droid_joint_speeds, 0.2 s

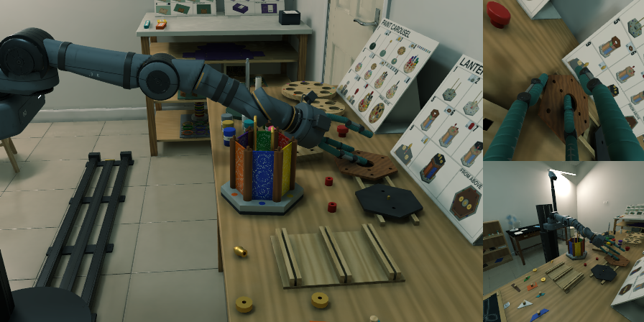R joints 22 -17 92 24 85 14 -8, 976 -69 859, 89 13 -44, 44 6 90, 64. Torso joints 731. Base. Camera 561 -1157 1360, 9 90 -43, 99 -10 0

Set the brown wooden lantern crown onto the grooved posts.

[0.30, -0.39, -0.16, 0.16, 0.06, -0.08, 0.02, 0.56, 0.000, 0.000, 0.000, 0.00]
